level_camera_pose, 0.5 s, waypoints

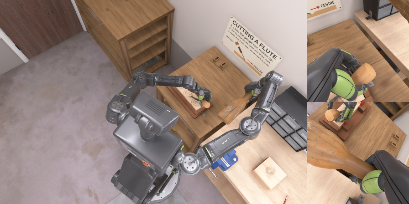R 540 1183 557, 21 91 -36, -58 41 70, 0, tips 13 51 120, 21 44 122, 3 47 122, -13 47 122, -27 48 108. L 297 1296 585, 12 89 -44, -88 -11 -46, 32, tips 16 -21 124, 23 -69 126, 3 -67 125, -13 -64 121, -27 -65 109. Base. Camera 2278, -2 91 42, 100 2 0
R635796389521591464442541570000t500500500i500500500m500500500r500500500l500500500 L574824396512589456412489454032t500500500i500500500m500500500r500500500l500500500 B500500500

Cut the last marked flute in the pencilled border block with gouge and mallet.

R628803401518593469454536581000t510531481i497472480m503491495l501499500 L574824396512589456412489454017t503462485i498522493m501511496r501504499
